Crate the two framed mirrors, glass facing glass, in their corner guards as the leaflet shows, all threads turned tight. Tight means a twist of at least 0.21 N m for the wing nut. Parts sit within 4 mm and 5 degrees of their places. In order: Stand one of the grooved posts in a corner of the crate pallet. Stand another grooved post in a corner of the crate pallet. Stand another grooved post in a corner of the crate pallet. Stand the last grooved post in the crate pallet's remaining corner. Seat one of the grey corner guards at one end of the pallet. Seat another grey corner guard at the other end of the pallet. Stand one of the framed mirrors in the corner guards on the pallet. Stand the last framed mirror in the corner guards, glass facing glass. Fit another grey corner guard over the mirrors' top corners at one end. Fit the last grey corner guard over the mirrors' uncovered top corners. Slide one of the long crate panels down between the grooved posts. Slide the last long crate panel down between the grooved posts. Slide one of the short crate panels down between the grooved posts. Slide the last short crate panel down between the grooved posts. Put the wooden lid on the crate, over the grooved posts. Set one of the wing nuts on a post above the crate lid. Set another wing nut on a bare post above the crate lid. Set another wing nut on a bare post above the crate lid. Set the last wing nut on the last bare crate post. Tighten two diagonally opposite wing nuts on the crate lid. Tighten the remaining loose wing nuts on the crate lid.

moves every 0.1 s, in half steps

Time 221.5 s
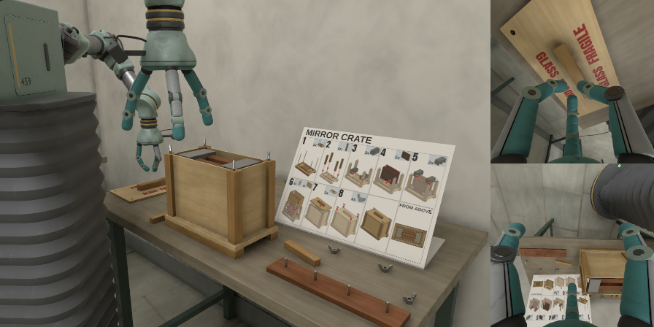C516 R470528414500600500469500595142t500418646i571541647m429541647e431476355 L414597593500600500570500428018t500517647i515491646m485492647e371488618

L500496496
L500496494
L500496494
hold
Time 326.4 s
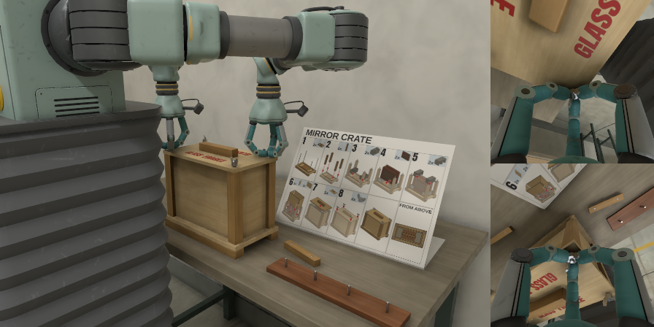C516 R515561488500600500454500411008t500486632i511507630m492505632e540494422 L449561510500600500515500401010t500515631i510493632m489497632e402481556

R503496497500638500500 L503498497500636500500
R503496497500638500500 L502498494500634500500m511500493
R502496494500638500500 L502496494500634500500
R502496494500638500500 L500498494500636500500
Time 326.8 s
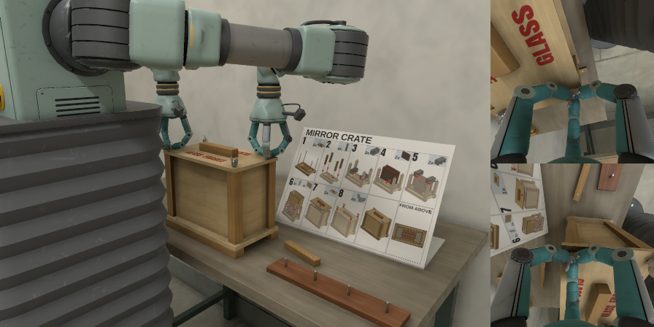C516 R516561489500600500403500475008t500486632i512507630m492505632e540500422 L450561510500600500437500422009t500515631i510493633m489497632e404475555

R500496494500638500500 L500498494500636500500
R500498494500638500500 L498498493500636500500
R500496494500638500500 L498498493500636500500
R498496493500638500500 L497496492502636501500
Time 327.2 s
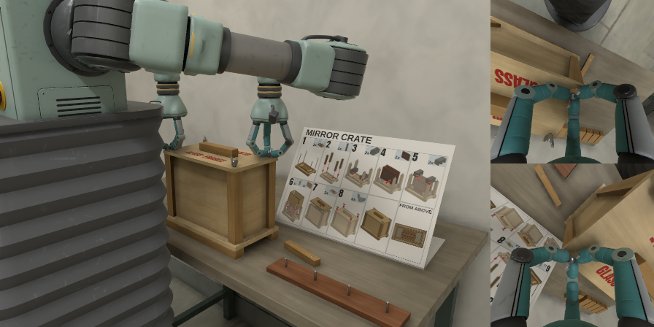C516 R516561489500600500417500555008t500487632i512507630m492505632e539506422 L450561510500600499400500494009t500515631i510493632m489497632e405469553

R498498495500638500500 L496496494502628501500
R498498495500636500500t500507495i495495496m506492494 L496496494502590501500t500496497m511500494
R496496494500636500500
R495496496500638500500
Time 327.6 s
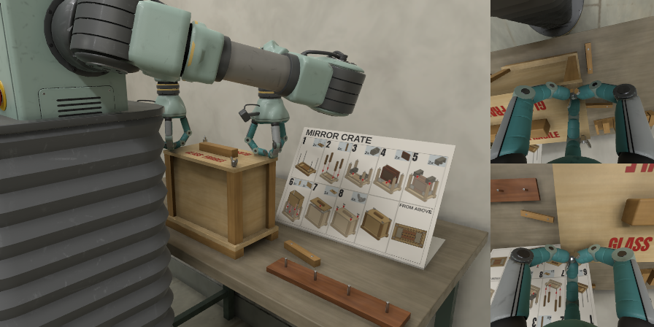C516 R517561489500600500485500599008t500487632i512507630m492505632e538513422 L450561509500600500409500542009t500515631i510493633m489497632e407465551

R495496496500630500500e481554510 L495498496500502500500
R494498498500592500500
hold
R493496497500514500500
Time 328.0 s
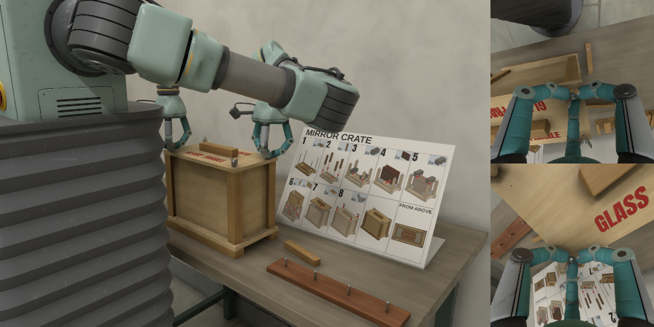C516 R517562488500600500536500593008t500486632i512507630m492504632e536520423 L450561509500600500410500543009t500515631i510493632m489497632e407465551

hold
Ri496494495m505493495
R496496499500500500500
hold
L495496496m512499494
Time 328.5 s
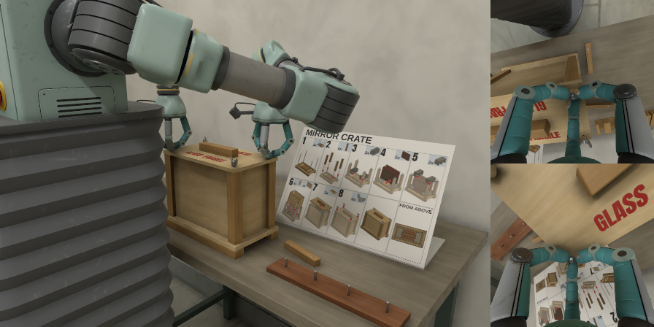C516 R517562488500600500537500593008t500486632i512506630m492504632e536520423 L450561509500600500410500543009t500515631i510493632m489497632e407465551

hold
R496496499500500500500
hold
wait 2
Ri496495496m504494496 Lm510501494
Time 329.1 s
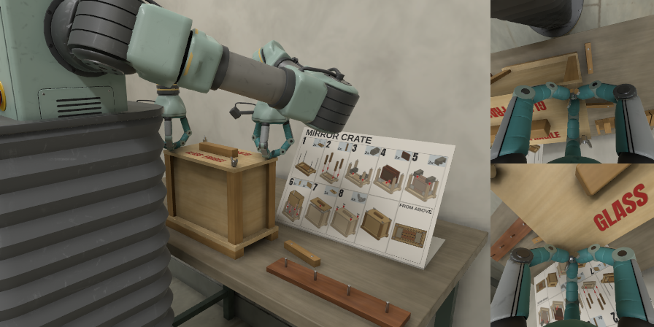C516 R517562488500600500537500593008t500486632i512506630m492504632e536520423 L450561509500600500410500543010t500515631i510493633m489496632e407465551

R494496498500494500500t500504498i498497498m502497498 L497498497502494501500t500498499i495503497m505500498
R494496500500488500500t500499500i500500501m500500501 L497498497502490501500t500501500i500500501m501500500
R494496500500482500500t500498500i501501500m499501500 L497496497500486500500t500502500i501499500m499499500
R494496500500480500500t500497500i503501500m498501500 L497498497500482500500t500503500i503499500m498498500
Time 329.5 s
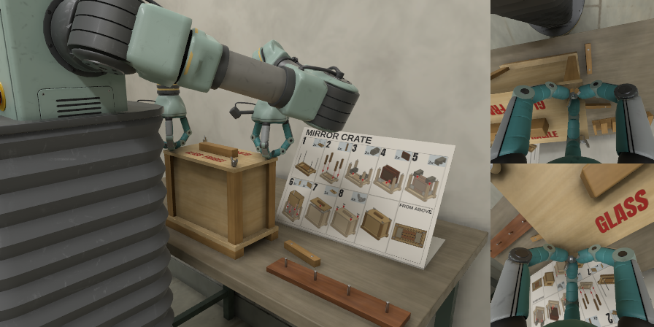C516 R517561489499600500530500595011t500484633i512508631m490505633e536519423 L450561509500600500408500538012t500517631i511492633m488496632e407465551

R494498498501474498500t500497499i504501499m497502499 L497498497500474500500t500504499i504498499m497498499
R496498499501466498500t500491501i510504501m489506500 L497498497500464500500t500509501i510495500m490493500
R497498497500444500500t500490500i514507502m485509499 L496498499500442500500t500513502i511494500m489492500
R497496497500420500500i515507502m489507500 L498498499500418500500t500513503i509496500
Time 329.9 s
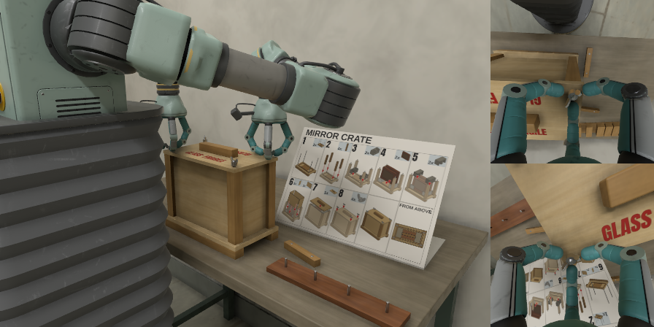C516 R516561489500600500505500600033t500475633i522512632m479511632e536518423 L450561509500600500401500514033t500527632i520488633m479490632e406467551

R499496497500394500500t500497499i507504501m495503500 L498498499502394501500t500505501m496496501
R496498499500376500500i499500501 L500498500502378501500t500498500
R496498499500366500500i495498500 L499498502502370501500t500495499
R496498499500362500500 L497498501501366498500
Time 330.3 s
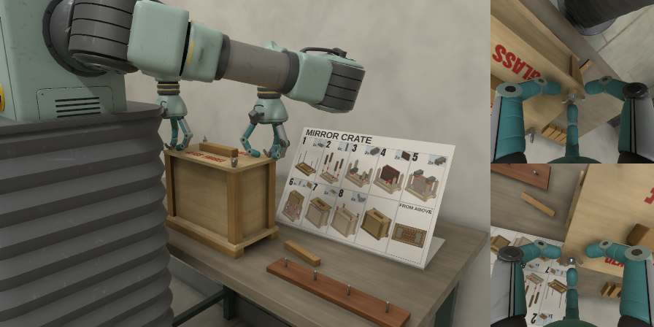C516 R516562488500600500436500576038t500473632i524514632m477513632e538512423 L450561510499600500417499444038t500528633i523487633m477487633e405471553

R497496497500362500500i498499500 L496498500501364498500
R497496497500362500500 L496498499501364498500
R498496495500362500500 L496498499500366500500
R500498496500362500500 L496498499500366500500
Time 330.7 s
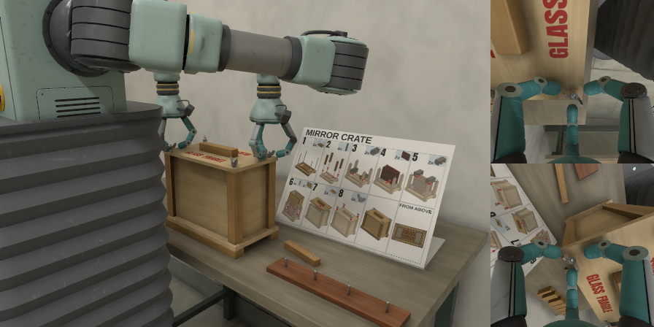C516 R516561488500600500400500502037t500474632i523513632m477513632e540504422 L450561510500600500486500401037t500527632i523487633m477487633e402478555

R499498497500362500500 L496498499500366500500
R499496497500362500500 L497498497502366501500
R499496497500362500500e501474503 L497498497502366501500
R499496497500362500500 L497498497502366501500
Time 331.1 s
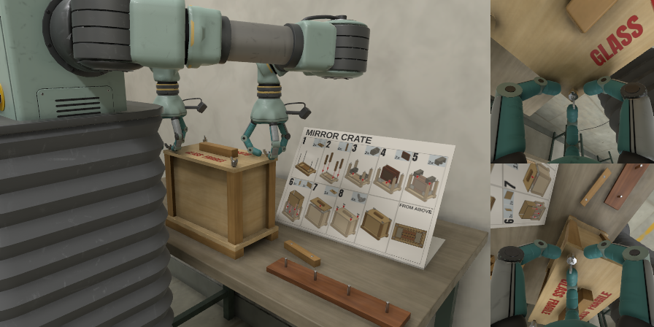C516 R516561488500600500432500427037t500474632i523513632m477513632e540498422 L450561510499600500563500422037t500527632i523487633m477487633e401484557

R499498497500362500500 L497498497500366500500
R501498498500362500500 L497498497501366498500
R501496498500362500500 L497498497501366498500
R501496498500362500500 L497498497502366501500
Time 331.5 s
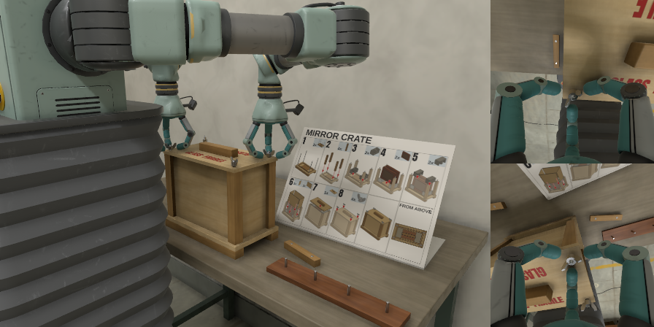C516 R516561488500600500510500400037t500474632i523513632m477513632e540493423 L449561509500600500600500493037t500527632i523487633m477487633e399492557

R499496497500362500500 L499498497500364500500
R500498500500368500500 L500498496502364501500
R498498499500408500500 L500498496500366500500
R498498499500454500500 L500498496500366500500
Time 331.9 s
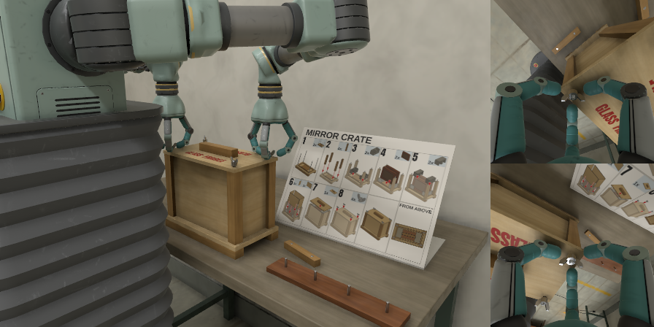C516 R516561488500600500572500430037t500474632i523513632m477513632e540487423 L450561509500600500573500568037t500527632i523487633m477487633e399499557

L501498498500366500500
R499496497 L501498498502366501500
L501498498502366501500
L499498497502366501500
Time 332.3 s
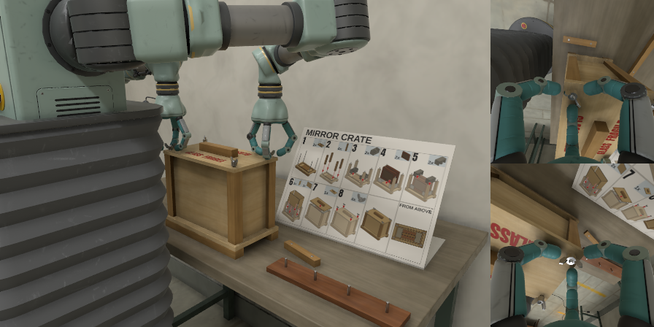C516 R516561488500600500573500432037t500474632i523513632m477513632e540487423 L450561509500600500499500600037t500527632i523487633m477487633e399507556

L499498497500366500500
L501498498500366500500
L501498498500366500500
L500498500502374501500
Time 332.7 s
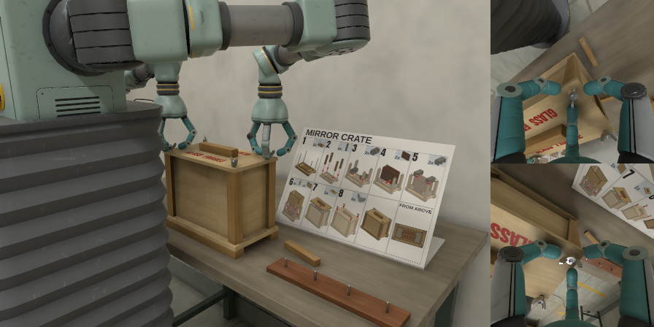C516 R516561488500600500573500432037t500474632i523513632m477513632e540487423 L450561509500600500426500568037t500527632i523487633m477487633e399515555

L498498499502412501500
L498498499500454500500
hold
hold
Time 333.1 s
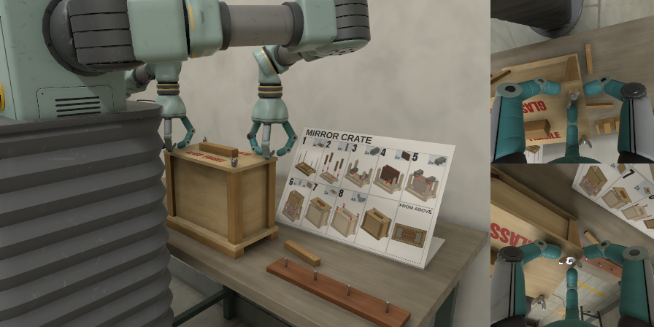C516 R517561488500600500573500432037t500474632i523513632m477513632e540487423 L450561509500600499410500543037t500527632i523487633m477487633e399519553

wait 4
L498498499
hold
hold
R499498497500530500500t500504500i496498500m504498500 Lt500496500i496503500m505503500
R497500497500558500500 L498496499500502500500
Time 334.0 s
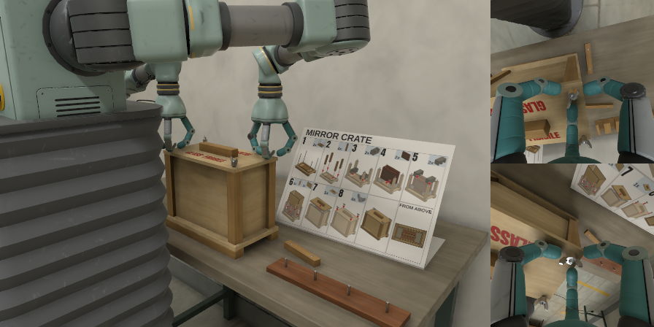C516 R517561488500600500567500425034t500475632i522513633m478512632e540487423 L450561509500600499410500543033t500525632i522488633m479488633e399519553

R497500497500556500500t500504500i496498500m504498500 Lt500496500i496503500
Rt500503500i496497500m504498500 Lt500497500i495502500m505503499
R498498499500510500500t500503500i496497500m504498500 L498498499500502500500t500497500i495502500m505503500
Ri496497500m504498500 Lt500497500i495502500
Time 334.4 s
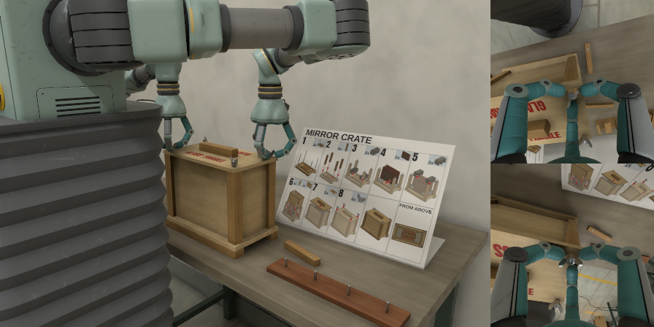C516 R516562488500600500551500414024t500479632i517510633m483510632e540489423 L450561510499600499410500544022t500521632i516490633m485491633e399519554

R498496499500502500500t500503500i496498500m504498500 L498498499503502499500t500496500i495503500m504502500
Rt500503500i496498500m504498500 L499498497503502499500t500496500i496503500m505503500
R499496497500504500500t500504500i496498500m504498500 L499498497500504500500t500496500i496503500m505503500
R499498497500506500500t500504500i500500499m504498500 L497498497500508500500t500496500i500500499m500500499
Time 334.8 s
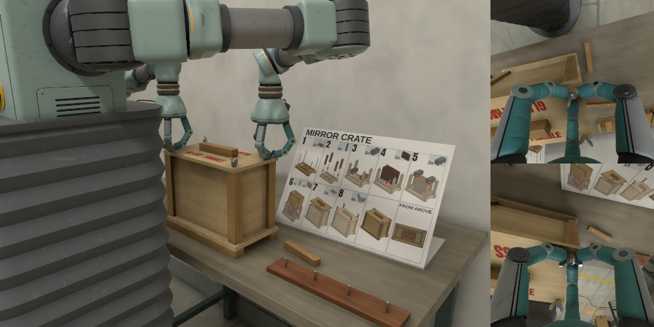C516 R517561488500600500549500413016t500483632i514508633m487508632e540489423 L450561510500600500411500546014t500516633i513493633m487494634e399518554

R497498497500518500500t500504500i500500499m504498500 L497498497500518500500t500496500i500500499m500499499
R496498499500534500500t500499500m504497500 L497498497500534500500t500495500
R497498497500570500500t500503498i492496496m505497496 L497498497500572500500t500497498i492504496m510504495
R497498497500606500500t500506495i487494492m509494492 L499498497500608500500t500493494i486508490m517508489
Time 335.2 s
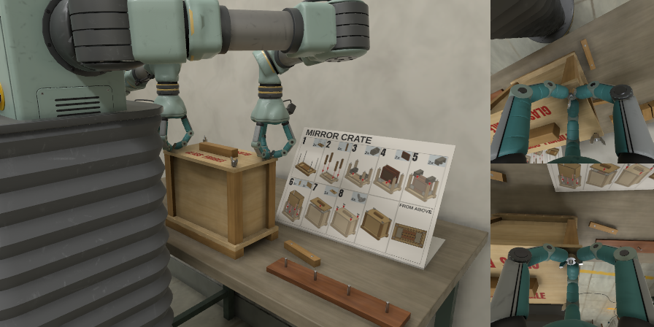C516 R516562488500600500523500403013t500485632i515507632m490507633e540490423 L450561510500600500428500569011t500513632i512493632m487495633e399517554

R497498497501630498500t500507495i486494492 L500498496500632500500t500490490i481511485m522510483
R496496499501638498500t500508495i487494491m510493491 L500496496500640500500t500491493i484509488m516506488
R496496499501640498500t500508495i490496494m512492490 L497496497498642499500t500490493i483510487m517505488
R496496499500640500500t500509494i489496493m513491489 L495496496498644499500i483510486
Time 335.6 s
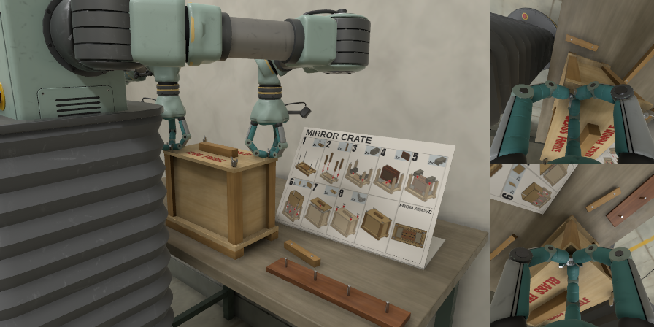C516 R516562488500600500443500417008t500486631i510504630m491507631e541495422 L450561509500600500504500600009t500513631i511493632m489497632e399508556

R496496499500640500500t500510493i487496491m514489487 L495496496500642500500
R496496499500640500500 L494496498500642500500m518504488
R496496499500640500500e495544502 L494496498500642500500
R496496499500640500500 L494496498500644500500
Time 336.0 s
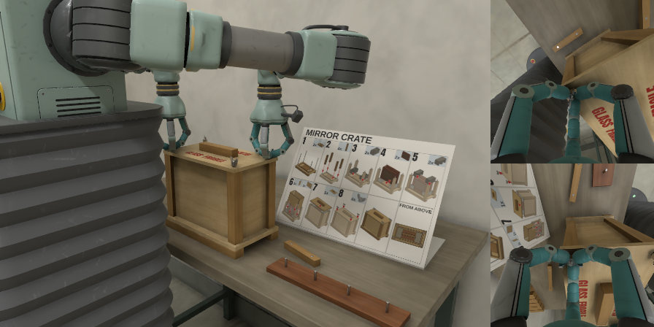C516 R516562488500600500401500488008t500487631i510504630m490507631e540502422 L450561509500600500579500561009t500513631i511493632m489497632e399500557

R498496499500642500500 L494496500500644500500
R498496499500636500500 L496496500500644500500
R498496499500614500500 L496496500500642500500
R498496499500588500500i488496492m514487487 L496496500498642499500
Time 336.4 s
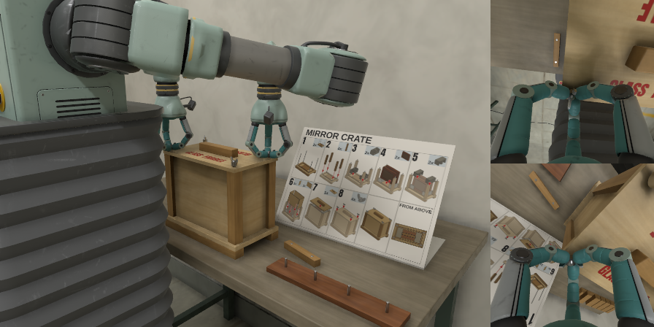C516 R516562488500600500421500561008t500487631i510504630m490508631e539509422 L450561509499600500598501478009t500513631i511494632m489497632e400491557

R498496499500570500500 L497496503498642499500m518503488
R498496499500564500500 L497496503500642500500
R498496499500562500500 L497496503500642500500
R501496498500562500500t500508494i490497493m512488488 L499496502500642500500
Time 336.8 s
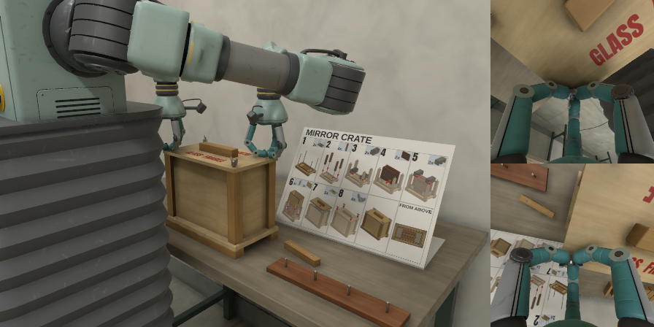C516 R516562488500600500451500587008t500487631i510504630m490507631e538512422 L449561509499600500546500411009t500513631i512494632m489497632e401484557

R501496498500560500500t500509494i488497493 L499496502498644499500t500490492m518502488
R501496498500560500500t500510493i488496492m513487486 L499496502498644499500
R501496498500562500500 L499496502498644499500
R501496498501562498500 L502496501500642500500
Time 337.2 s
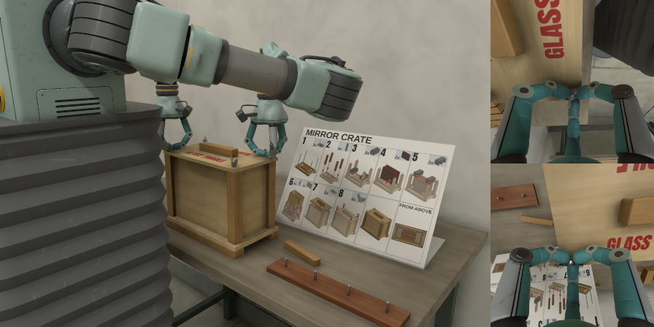C516 R516562488499600500487500599008t500487631i510504630m490507631e537515422 L449561510500600500461499408009t500513631i512494632m490497632e403477555

R501496498501562498500 L502496501500642500500
R501494498500560500500 L501496498500642500500
R501494498500560500500 L501496498500644500500i483510486m518501488
R501496498500558500500e489526507 L501496498500644500500
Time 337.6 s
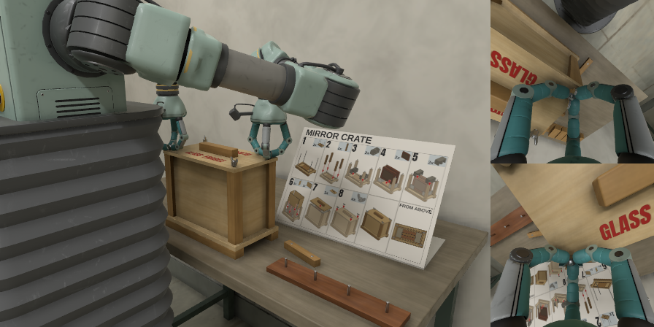C516 R516562488500600500524500597008t500487631i510504630m490507631e536518423 L450561510500600500404500471008t500512631i512494632m490497632e405471553

R499496497500540500500i488497493m514486486 L501496498500644500500
L501496496500634500500e518454481
R500496496500506500500t499509493i490498494m512487487 L500496496500594500500
Rt499510492i489497493m514486486 L499496497500548500500
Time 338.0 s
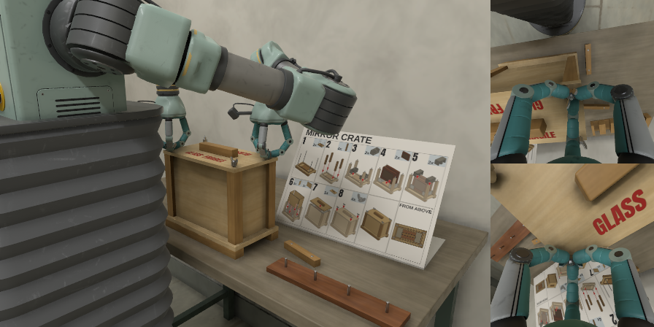C516 R516562489500600500537500593008t500487631i510504630m490507631e535521423 L450561510500600500409500541008t500512631i512494632m490496632e407464550

Lt500492494i484510487m516500490
Rt499510492 L499496497t500494496i487508490m513499493
Rt499510492i489498494
Li485508489
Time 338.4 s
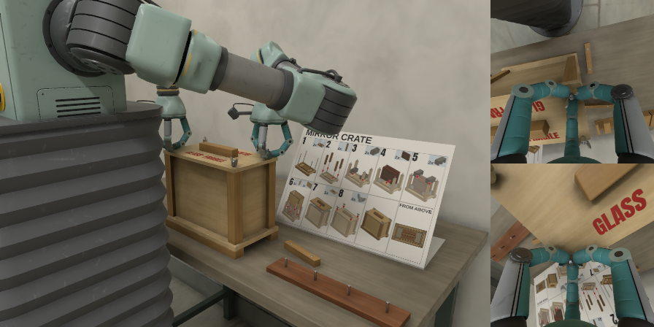C516 R516562489500600500537500593008t500487631i510504630m490507631e535521423 L450561510500600500410500543009t500512631i513494632m491494632e407464550

hold
L500496496
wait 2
R501494496501492498500t500506496i495499497m507493494 L500496494500494500500t500497498i491504495m506500497
R501494496501486498500t500501500i499500500m501500500 L498496493500488500500t500499500i499500500m501500500
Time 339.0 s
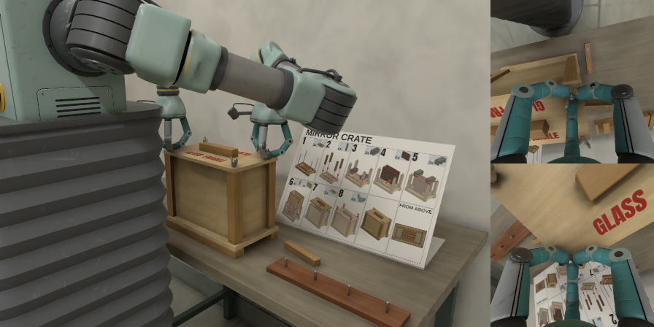C516 R516562489500600500535500594008t500487631i510505631m490507632e535521423 L450561510500600500409500541009t500513631i513495633m491494632e408464550

R501494496500480500500t500498500i501501500m499501500 L498496493500482500500t500502500i501499500m499499500
R501496496500480500500t500497500i502501500m498501500 L498496493502480501500t500503500i502499500m498498500
R501496496500480500500t500496499i503502499m497501499 L500498494502480501500t500504499i503498499m497498499
R501496496502478501500t500492501i508505500m493504499 L500498494500480500500t500508500i507496500m491494500
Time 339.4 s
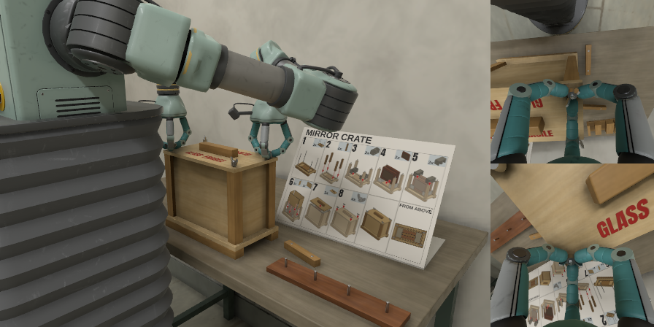C516 R516562489500600500524500597015t500483631i512506631m487508632e536520423 L450561510500600500405500531016t500516632i516493633m488493632e408464550

R501498496502474501500t500487501i512508501m490505500 L498498495500476500500t500514502i509494500m486492500
R500498496500466500500t500487501i510506502 L498498495500468500500t500515502i507495500m488493500
R497498497500446500500t500492500 L497498497500446500500t500512502m494497500
R496498499500422500500t500500501 L498498499500422500500t500501499i501498500m499499500
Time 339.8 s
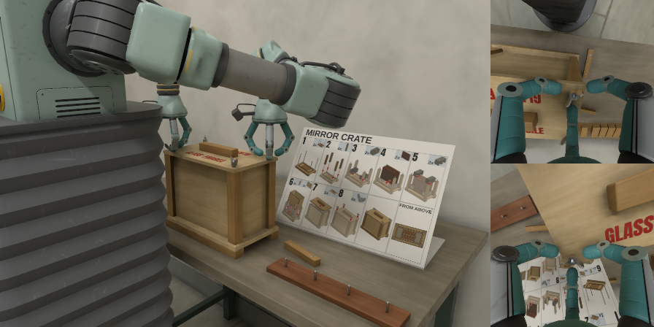C516 R516562488500600500499500600038t500470632i523512632m478513632e537518423 L450561509500600500400500507041t500532634i523488633m476486632e407465551

R497498501500394500500t500503500 L497498501500394500500t500496499e492520510
R496498500500376500500e513450501 L497498501502374501500t500494499
R496496499500364500500 L497498501502362501500
R497496497500362500500t500501500 L496498500500356500500
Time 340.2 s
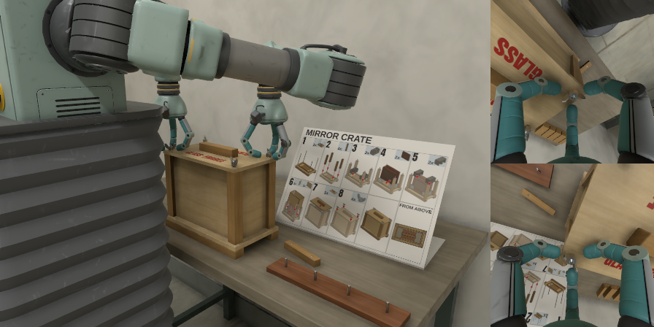C516 R516562488500600500431500572037t500473632i523513632m477513632e539510422 L450561510499600500423500436037t500527633i523487633m477486632e406469552

R498496495500360500500 L496498499500356500500
R497496497500360500500 L496498499501356498500
R497496497500360500500 L496498499502356501500
R497498497500360500500 L496498499502356501500
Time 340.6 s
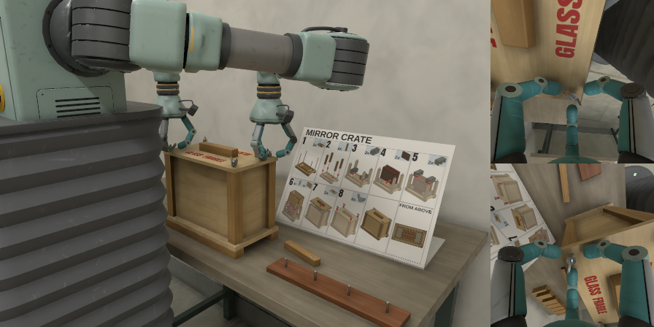C516 R516562488500600500400500495036t500473632i523513632m477513632e540503422 L450561510499600500501500400037t500526633i523487633m477486632e403476555

R500498496500360500500 L496498499500356500500
R500498496500360500500 L494498498501358498500
R499496497500360500500 L495498496501358498500
R499496497500360500500 L495498496502358501500
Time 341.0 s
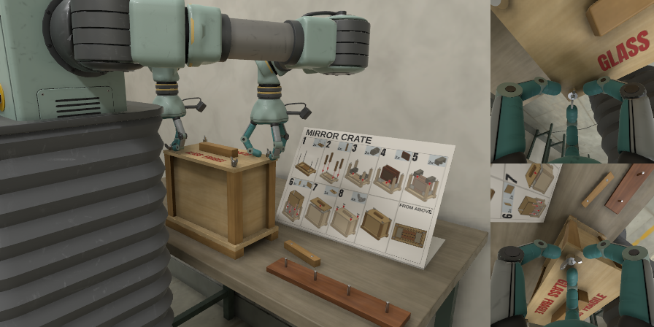C516 R516562488500600500438500421036t500473632i523513632m477513632e541496422 L449561509500600500577500436037t500526633i523487633m477486632e401483557

R499496497500360500500 L497498497502356501500
R499498497500360500500 L499498497502356501500
R501496498500360500500 L500498496500356500500
R501496498500360500500 L500498496500356500500
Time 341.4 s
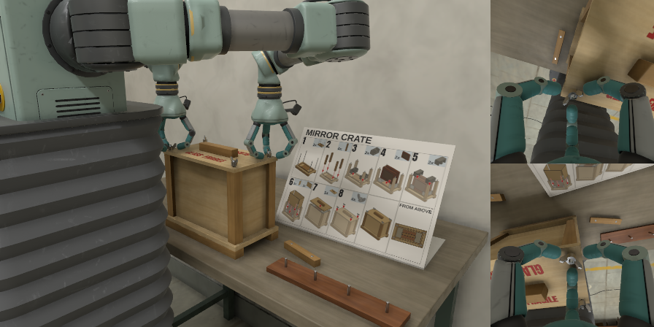C516 R516562488500600500519500402036t500473632i523513632m477513632e540490423 L449561509500600500598500519037t500526633i523487633m477486632e400491557

R501496498500360500500 L499498497500356500500
R500498500500360500500 L499498497502356501500
R500498500500360500500 L499498497502358501500e501540496
R500498500500360500500 L500498496502358501500
